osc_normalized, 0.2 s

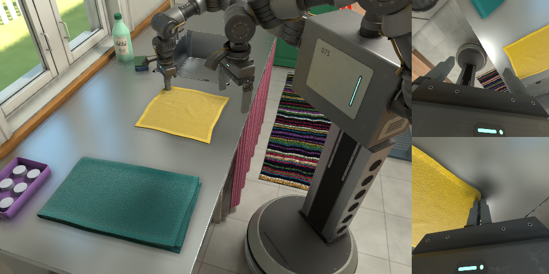R 450 -592 15, 0 0 -100, -2 -100 0, 4. L 453 -58 299, 0 0 -100, 0 -100 0, 110. Camera 862 563 821, -34 -66 -67, -89 46 1

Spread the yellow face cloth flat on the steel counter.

[0.005, 0.050, 0.145, 0.000, -0.001, -0.093, 1.00, 0.000, 0.000, 0.000, 0.000, 0.000, 0.000, -1.00]
